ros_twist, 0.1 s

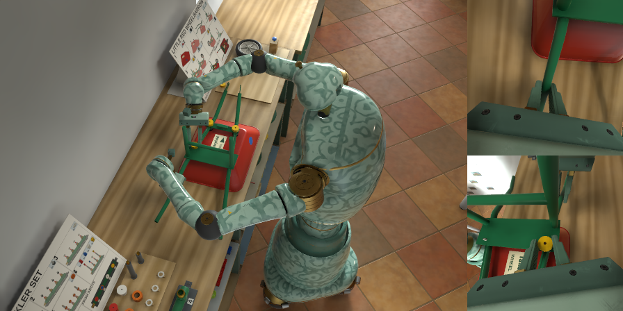R 540 17 961, -20 63 -75, 96 30 0, 28. L 562 178 896, -5 -34 -94, -99 14 0, 15. Base. Camera 68 1038 2391, 17 -57 -80, -96 -30 0

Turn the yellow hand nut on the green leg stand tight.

right_twist: {linear: {x: -0.005, y: 0.002, z: 0.000}, angular: {x: -0.02, y: -0.01, z: -1.56}}
right_gripper: {position: 0.000}
left_twist: {linear: {x: 0.000, y: 0.000, z: 0.000}, angular: {x: 0.00, y: 0.00, z: 0.00}}
left_gripper: {position: 0.000}
cmd_vel: {linear: {x: 0.000, y: 0.000}, angular: {z: 0.00}}
